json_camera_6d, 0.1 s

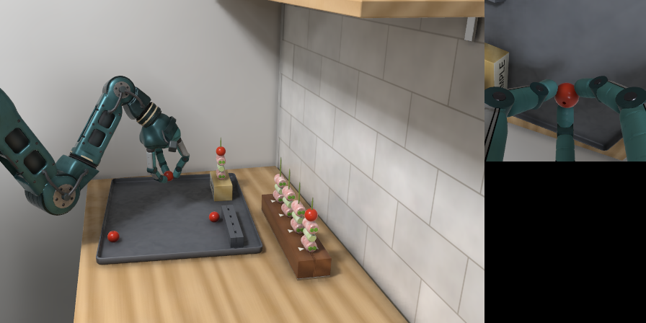R -185 29 1288, 11 84 53, -99 8 8, 21, tips 0 -18 152, 17 10 152, -16 9 153. Base. Camera 587, 1 -94 -35
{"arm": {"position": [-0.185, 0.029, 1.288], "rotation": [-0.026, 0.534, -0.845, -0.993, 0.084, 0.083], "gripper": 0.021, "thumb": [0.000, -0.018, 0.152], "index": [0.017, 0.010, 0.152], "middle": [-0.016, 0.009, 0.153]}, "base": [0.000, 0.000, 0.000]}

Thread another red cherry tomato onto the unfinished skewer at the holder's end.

{"arm": {"position": [-0.128, -0.015, 1.270], "rotation": [-0.099, 0.518, -0.850, -0.987, 0.061, 0.152], "gripper": 0.006, "thumb": [0.000, -0.014, 0.151], "index": [0.013, 0.007, 0.151], "middle": [-0.009, 0.005, 0.150]}, "base": [0.000, 0.000, 0.000]}
